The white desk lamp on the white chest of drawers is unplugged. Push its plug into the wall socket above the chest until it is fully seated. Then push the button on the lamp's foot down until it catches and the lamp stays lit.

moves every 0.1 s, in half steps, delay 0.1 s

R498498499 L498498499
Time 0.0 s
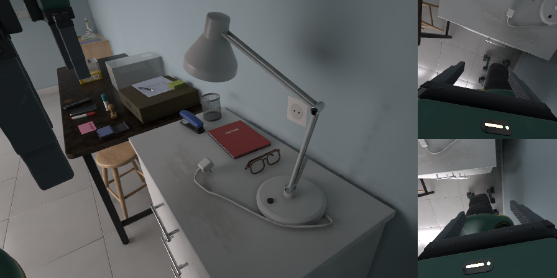C531 R458529301500600500560500420110e410496251 L424533389500600500559500420110e371502345

B505500500
B519500500
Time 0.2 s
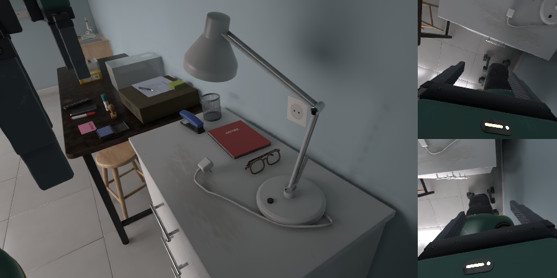C531 R458529301500600500560500420110e410496251 L424533389500600500559500420110e371502345

B534500500
B542500499
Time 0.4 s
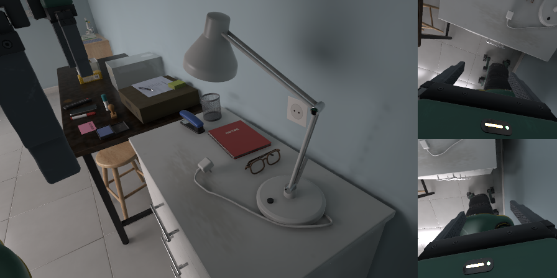C531 R460528303501600501560500420110e412496253 L426532391500600500559500420110e374502347

B540500499
B530500500
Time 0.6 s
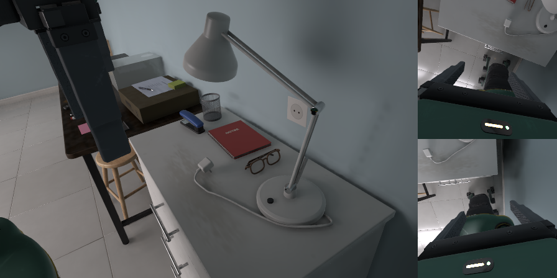C531 R468529309500600500559500420110e420496259 L434533396500600500559500420110e381502352

B514500500
hold
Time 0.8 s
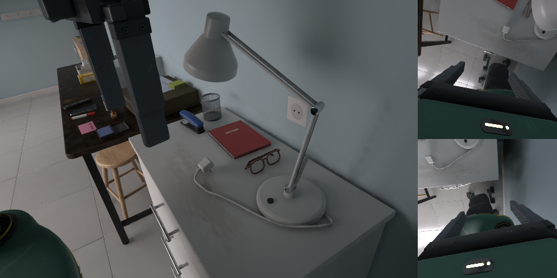C531 R476530315499600499559500420110e426496263 L442534402499600499559500420110e387502357

R487492489
hold
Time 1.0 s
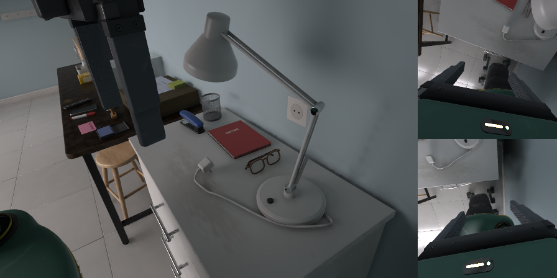C531 R474529313500600500559500420110e426496263 L440533401500600500559500419110e387502357

hold
hold
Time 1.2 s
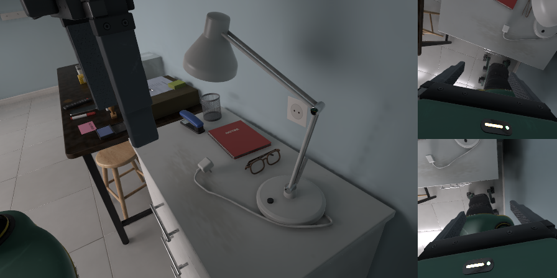C531 R473529313500600500559500420110e426496263 L439533400500600500559500419110e387502357

hold
hold
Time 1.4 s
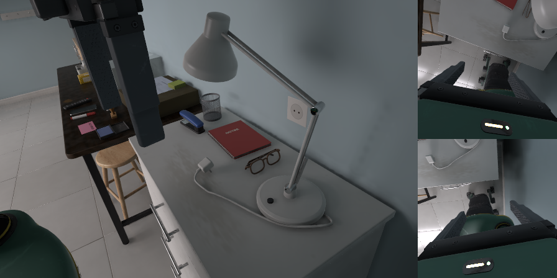C531 R474529314500600500559500420110e426496263 L440533401500600500559500419110e387502357

L509518496500500500460
L524544498500500500460
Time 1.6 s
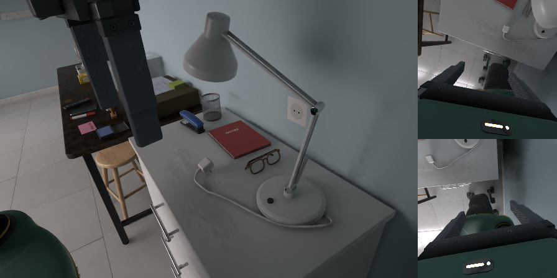C531 R474529313500600500559500420110e426496263 L440533401500600500559500420110e387502357

L539568498502500500460
L545582497503500497472
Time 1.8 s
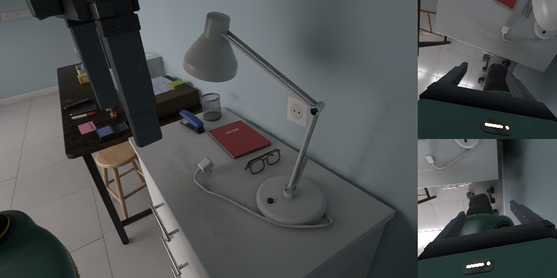C531 R474529313500600500559500420110e426496263 L444540401499600500559500420089e387502357

L547590496505502495500
L545592499506502492500
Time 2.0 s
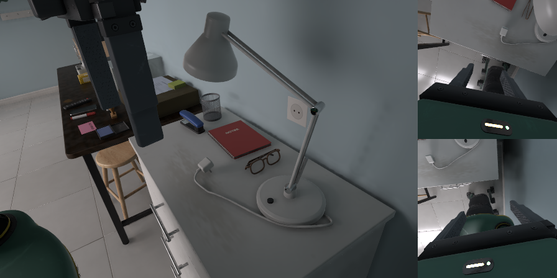C531 R474529313500600500559500420110e426496263 L449550401500600501559501419068e388502356

L546592501508502492500
L544594503508504490500
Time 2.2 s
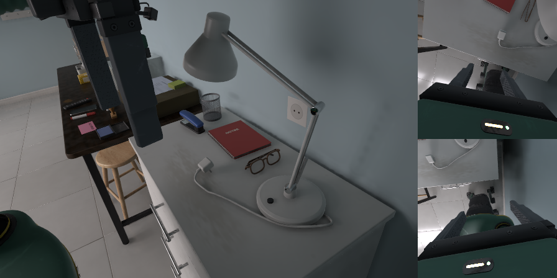C531 R474529313500600500559500420110e426496263 L454560401502600503559501419068e388502355

L544594503508504490500
L542594504509504487500
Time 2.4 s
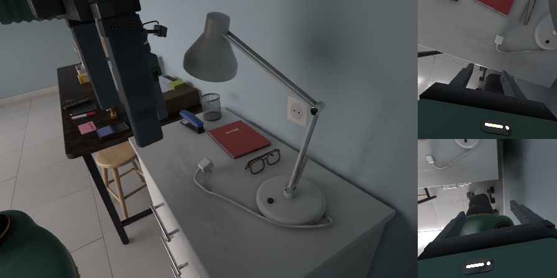C531 R474529313500600500559500420110e426496263 L458570401506600505558501418068e389502355

L542594504509504487500
L542594504507504488500
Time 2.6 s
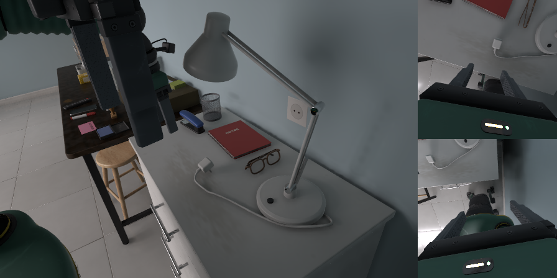C531 R474529313500600500559500420110e426496263 L462578401508599507557501418068e390502355

L543596506507506488500
L541594506507506488500
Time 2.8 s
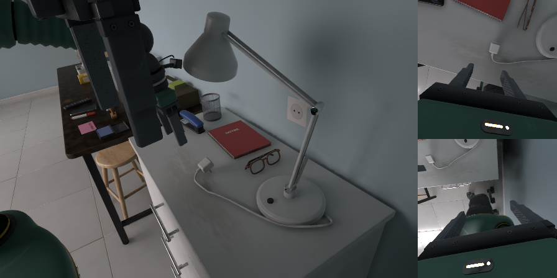C531 R474529313500600500559500420110e426496263 L468591402513599510555501417068e393503356

L534582506505504488500
L528566505
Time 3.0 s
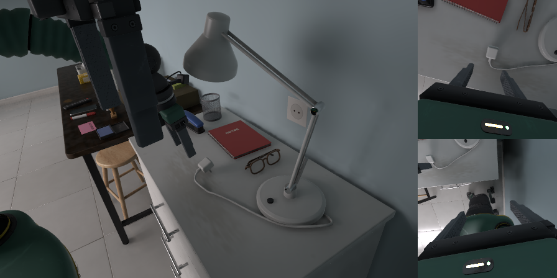C531 R474529313500600500559500420110e426496263 L472601403517598512554501416068e396505358

L520546505501502496500
L513530503
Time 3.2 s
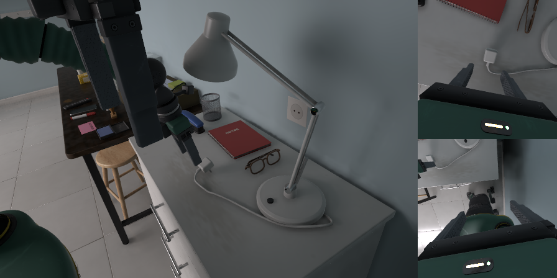C531 R474529313500600500559500420110e426496263 L475608403519597512553500415068e399507359

L506514500501500498500
hold
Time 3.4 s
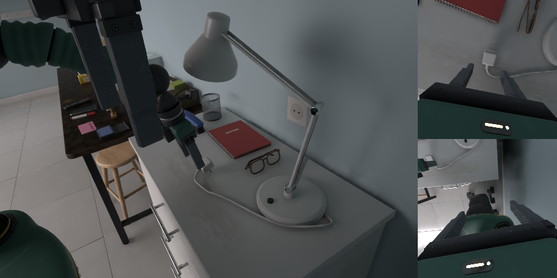C531 R474529313500600500559500420110e426496263 L476611404520597512553500415068e401509361

hold
L498496500
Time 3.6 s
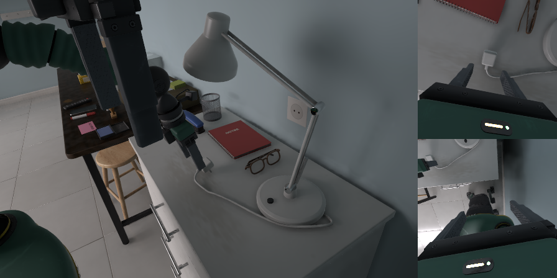C531 R474529313500600500559500420110e426496263 L476611404520597513553500415068e402509361

hold
hold
L498494499
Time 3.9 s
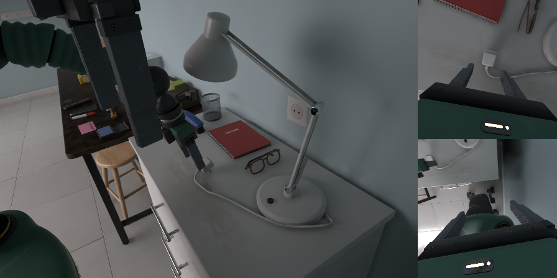C531 R474529313500600500559500420110e426496263 L476611404520597513553500415068e401509361

hold
hold
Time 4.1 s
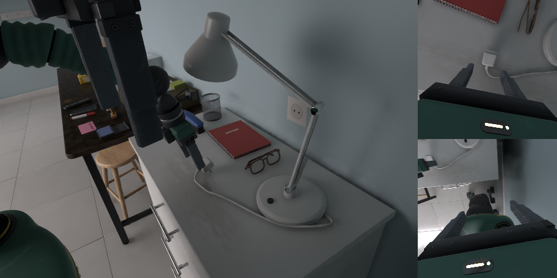C531 R474529313500600500559500420110e426496263 L476611404520597513553500415068e401509361

hold
L513510509
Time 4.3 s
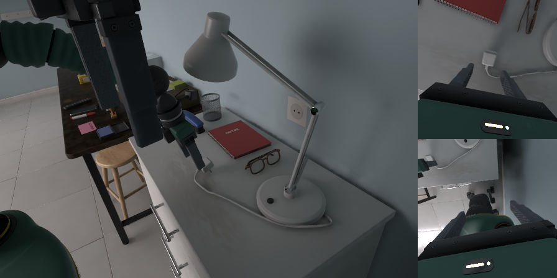C531 R474529313500600500559500420110e426496263 L476611404520597513553500415068e401509361

L527524518
L532534519499500502500
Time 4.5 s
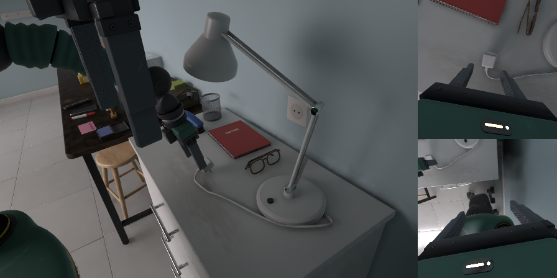C531 R474529313500600500559500420110e426496263 L478612405520597513553500415068e402510361

L527534516
L518528512
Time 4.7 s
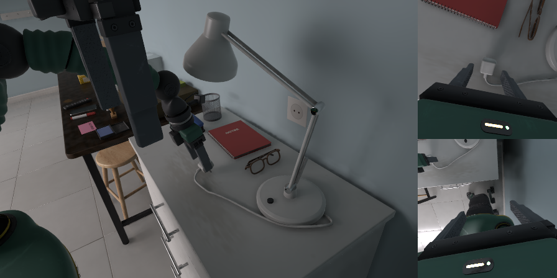C531 R474529313500600500559500420110e426496263 L481617407519598512553500415068e407513364

L510518506
L502508501
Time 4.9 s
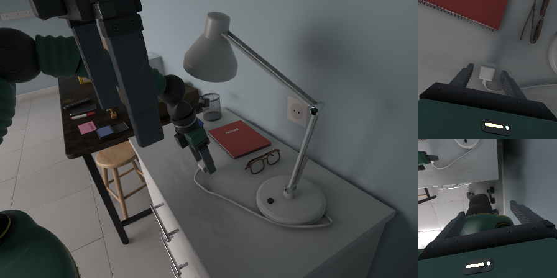C531 R474529313500600500559500420110e426496263 L483620408519598512553500415068e409516366

hold
hold
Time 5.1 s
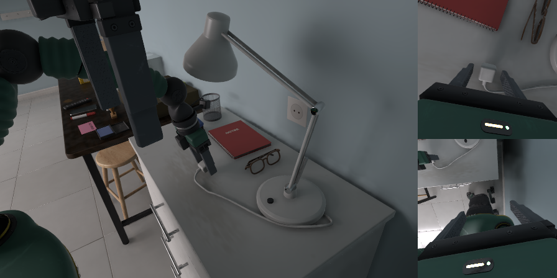C531 R474529313500600500559500420110e426496263 L483621408519597512553500415068e410517366

L498496500500500500460
L498496500500500500460
L500496498500500500460
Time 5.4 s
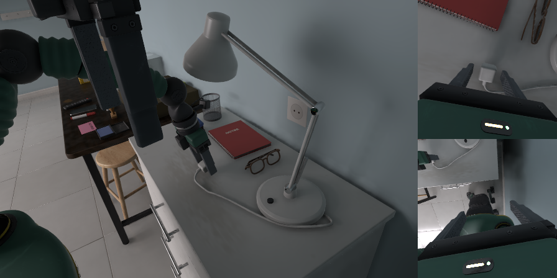C531 R474529313500600500559500420110e426496263 L483621408519597512553500415066e410517366

L500498498500500500460
L500498498500500500463
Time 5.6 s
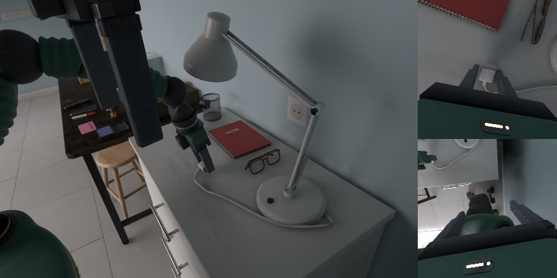C531 R474529313500600500559500420110e426496263 L483621408519597512553500415037e410517366

hold
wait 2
L492478484497500497500
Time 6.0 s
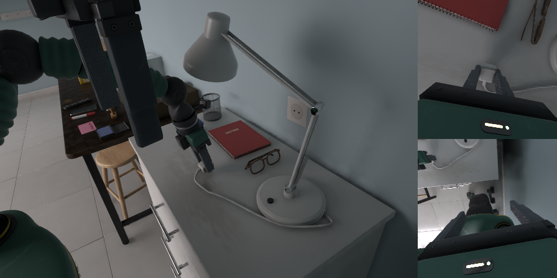C531 R474529313500600500559500420110e426496263 L483620408519597512553500415035e410517366

L485456467492498494500
L480432447485494491500
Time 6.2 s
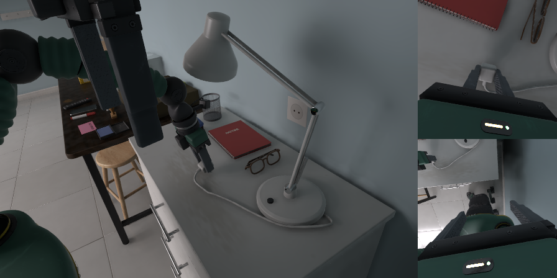C531 R474529313500600500559500420110e426496263 L483620408519598512553500415035e409516366

L481418433481494490500
L486410427479494491500
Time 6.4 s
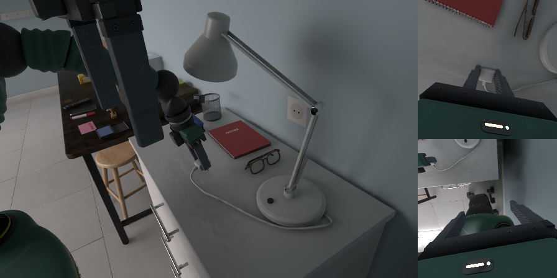C531 R474529313500600500559500420110e426496263 L481613402523597507554494416035e404512363

L491408426479494491500
L496408427481494490500
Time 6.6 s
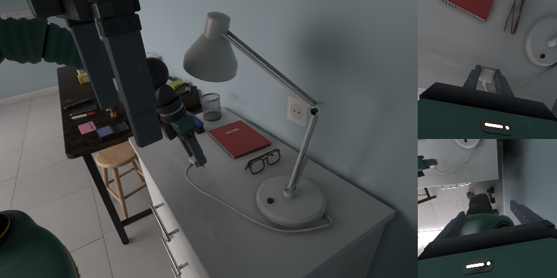C531 R474529313500600500559500420110e426496263 L480604395526597501556486418035e398507360

L498408426481494490500
L502408427481494490500
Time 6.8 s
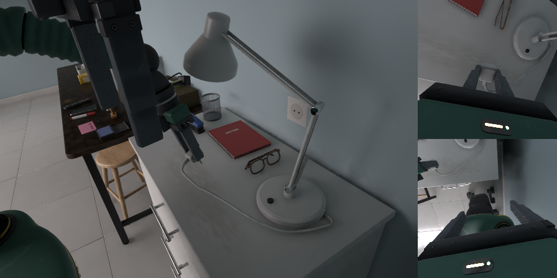C531 R474529313500600500559500420110e426496263 L479594387530595495557478421035e393504357

L508406428483496492500
L514404432485496491500
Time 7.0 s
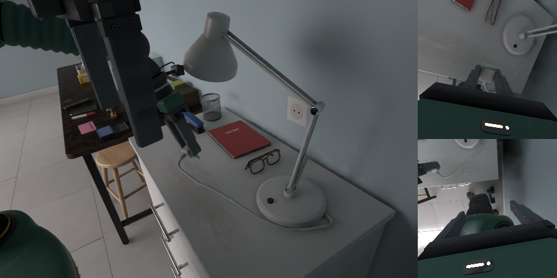C531 R474529313500600500559500420110e426496263 L479585380533594490558471424035e388501354

L516408442486496493500
L516424465490496492500
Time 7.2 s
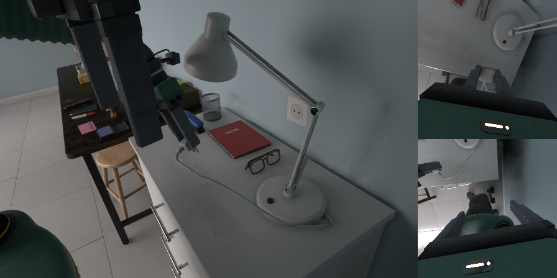C531 R474529313500600500559500420110e426496263 L481575373536592486559466426035e385500351

L515442492498496490500
L507466521505496488500
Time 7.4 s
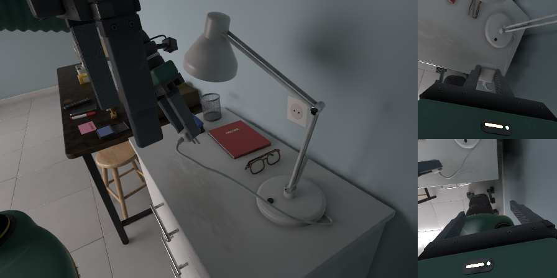C531 R474529313500600500559500420110e426496263 L482569369537591483559463428035e384500350

L499484546513494484500
L491506570520492482500
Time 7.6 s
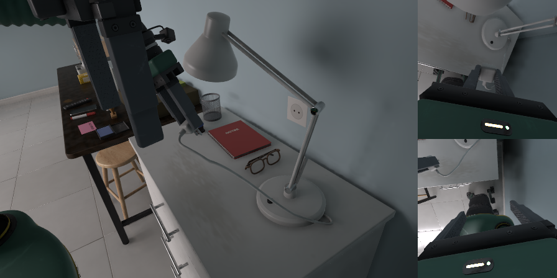C531 R474529313500600500559500420110e426496263 L484564369541590484559461429035e383499349

L485520588528492480500
L488532600532494479500
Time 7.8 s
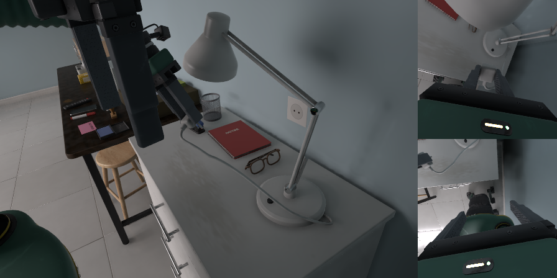C531 R474529313500600500559500420110e426496263 L483564377548587492558462428035e380498348

L492538605532494481500
L503540607530494482500
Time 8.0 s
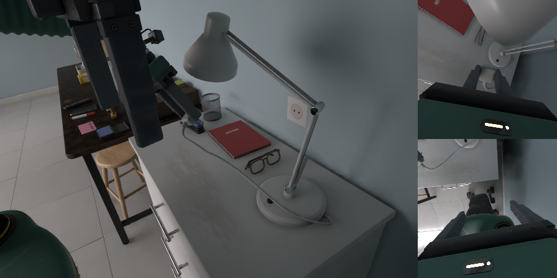C531 R474529313500600500559500420110e426496263 L483567388555584503557465425035e378498347

L515540606530496482500
L526538603531498484500
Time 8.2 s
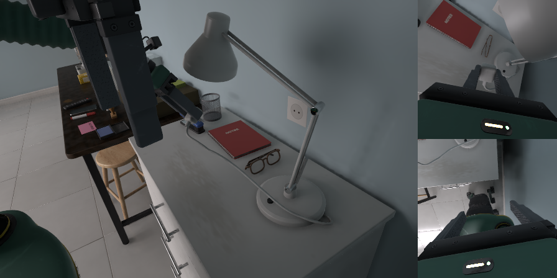C531 R474529313500600500559500420110e426496263 L483572399560579513556470423035e378498349

L538534600531498484500
L552530592530498482500
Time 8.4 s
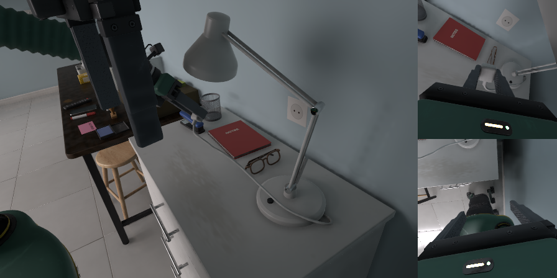C531 R474529313500600500559500420110e426496263 L486576409564574521555475420035e382499353

L565524585530498480500
L577518573530500480500
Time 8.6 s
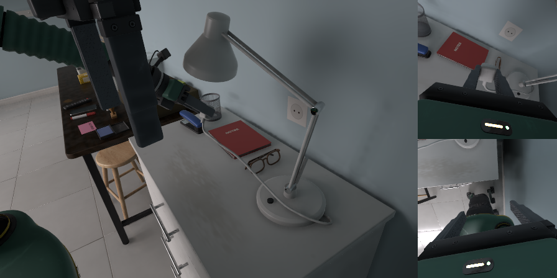C531 R474529313500600500559500420110e426496263 L492580419568567529554480418035e386502359

L586514561528500480500
L598508543528500479500
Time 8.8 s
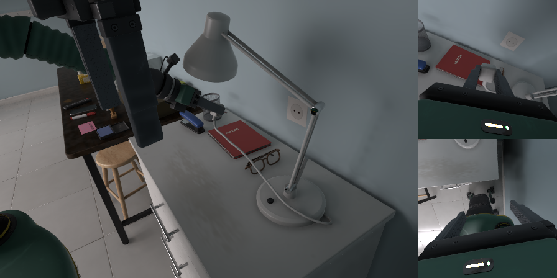C531 R474529313500600500559500420110e426496263 L497582426571561534553484417035e390506368

L606502527529502476500
L608496512529502476500
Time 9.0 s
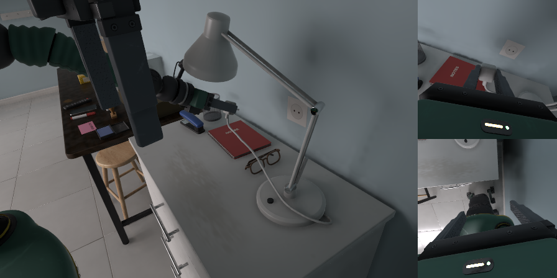C531 R474529313500600500559500420110e426496263 L510584433576550541552490415035e395513376

L606490502528502474500
L596486494526504473500
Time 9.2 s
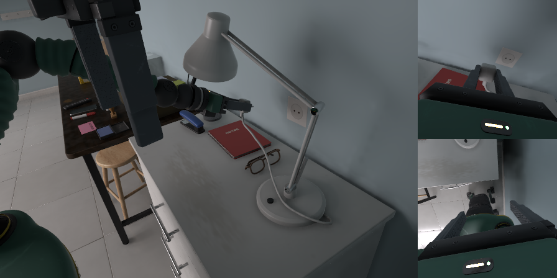C531 R474529314500600500559500420110e426496263 L521585435580540545551494414035e401520382

L578484490524504471500
L550490487519502477500
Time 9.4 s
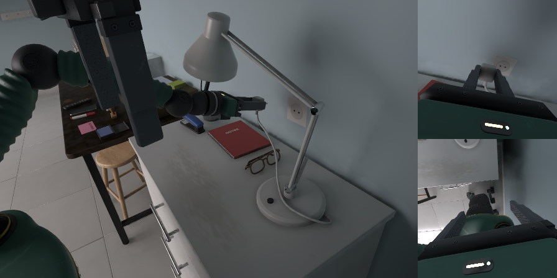C531 R474529313500600500559500420110e426496263 L531584434584528547550498413035e407528386

L527498485513502484500
L511502487506502490500
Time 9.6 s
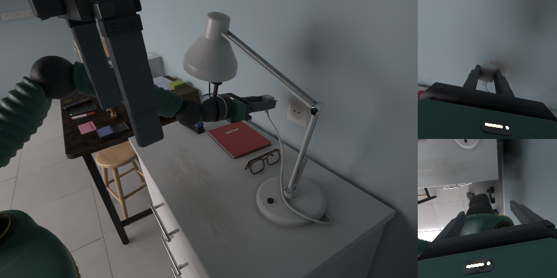C531 R474529313500600500559500420110e426496263 L538583434586517548549500413035e410534388

L504500491502502493500
L500498494
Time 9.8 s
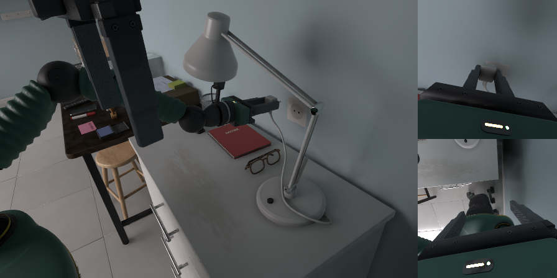C531 R474529313500600500559500420110e426496263 L539583432587513548548500412035e411537389

L499498496501500498500
hold
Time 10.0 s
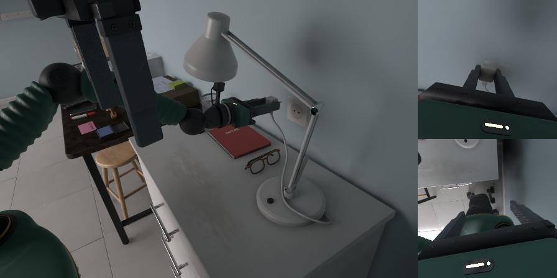C531 R474529313500600500559500420110e426496263 L539584432587512548548500412035e412538390

hold
hold
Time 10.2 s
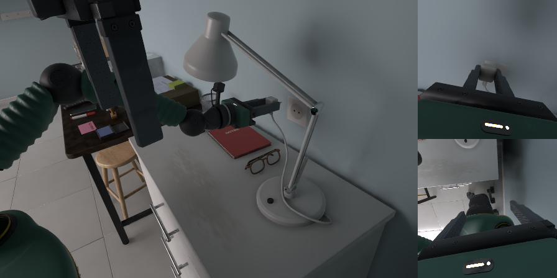C531 R474529313500600500559500420110e426496263 L539584432587511548548500412035e412538390

L498496499
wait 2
L497494497
hold
L498496499
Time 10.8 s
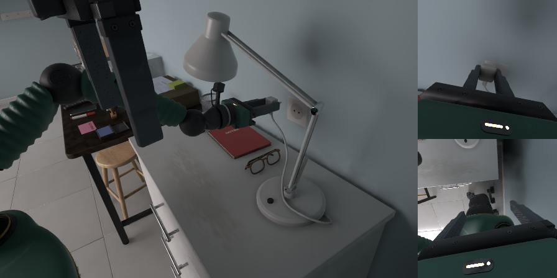C531 R474529313500600500559500420110e426496263 L539584432587511548548500412035e412538390

hold
L503502497
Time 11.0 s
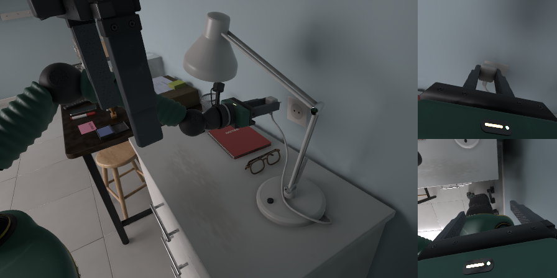C531 R474529313500600500559500420110e426496263 L539584432587511548548500412035e412538390

L513510493
L520518489
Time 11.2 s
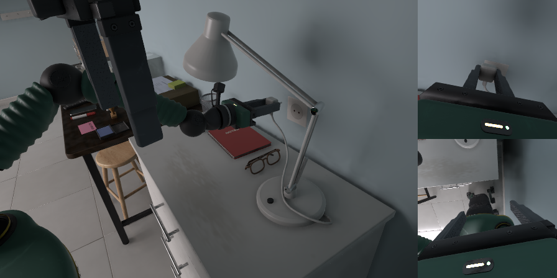C531 R474529313500600500559500420110e426496263 L539584432587511548548500412035e412538390

L524522488498500500500
L524522490
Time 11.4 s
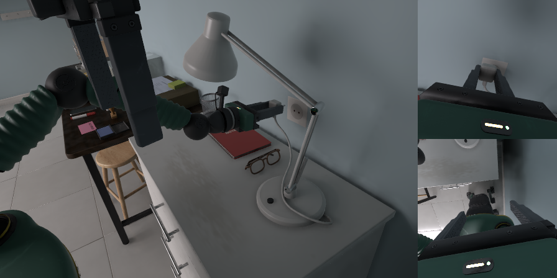C531 R474529313500600500559500420110e426496263 L542587430587511548548500412035e414541389

L526522489
L525520492
